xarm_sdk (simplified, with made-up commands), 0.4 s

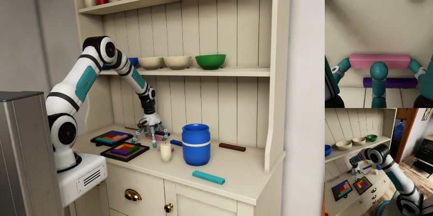R 703 20 14, 14 -2 -99, 85 51 11, 118, tips 0 -119 127, 111 -37 130, 36 49 147, 13 -17 93, -54 -19 146. Base. Camera -454 -653 489, 86 46 -23, 45 -89 -6
arm.set_servo_cartesian([702.8, 20.3, 13.8, 173.5, 4.9, 120.3])
arm.set_gripper_position(634)
arm.move_thumb(0.0, -118.9, 126.9)
arm.move_index(111.3, -36.7, 129.5)
arm.move_middle(35.8, 48.8, 146.5)
arm.move_ring(12.7, -17.2, 93.4)
arm.move_little(-53.7, -18.9, 146.5)
base.move(0.0, 0.0, 0.0)

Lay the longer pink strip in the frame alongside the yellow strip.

arm.set_servo_cartesian([702.8, 21.3, 19.7, 173.5, 4.9, 120.3])
arm.set_gripper_position(552)
arm.move_thumb(0.0, -119.1, 127.7)
arm.move_index(111.1, -37.5, 129.6)
arm.move_middle(29.8, 42.8, 146.5)
arm.move_ring(12.8, -17.2, 93.1)
arm.move_little(-48.7, -14.9, 145.5)
base.move(0.0, -0.2, 0.0)
